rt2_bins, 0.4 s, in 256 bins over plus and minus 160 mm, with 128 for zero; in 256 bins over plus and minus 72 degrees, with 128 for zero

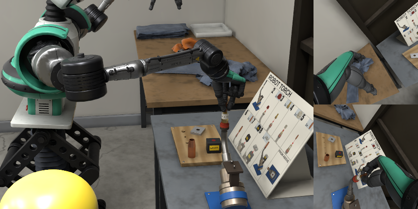R 536 -275 286, 6 3 -100, 70 72 7, 0, tips 14 39 124, 25 54 126, 6 53 125, -10 42 58, -22 41 52. L 434 401 463, 0 0 -100, -100 0 0, 96, tips 15 12 123, 21 -106 124, 4 -106 125, -13 -107 122, -28 -104 102. Base. Camera 243 -1446 777, 7 92 -38, 100 -9 -2

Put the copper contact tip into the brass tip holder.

0 127 129 129 128 128 64 254 128 130 127 127 127 128 128 127 127 128 128 128 128 128 128 128 128 128 128 128 128 0 128 128 128 128 128 128 128 128 128 128 128 128 128 128 128 128 128 128
